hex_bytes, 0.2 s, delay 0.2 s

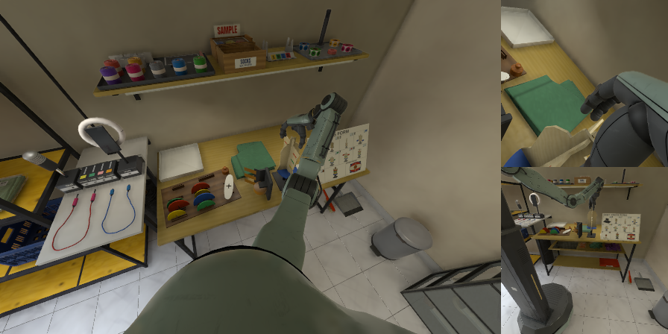R 207 543 646, 0 100 0, -64 0 76, 90, tips 19 1 148, 31 111 150, 9 110 150, -13 49 80. Base. Head -10 49. Camera 1679, 0 76 65, 100 0 0

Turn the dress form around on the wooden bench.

80880187B7F27FA88C389800800800800800800800800800800800800800800800800800
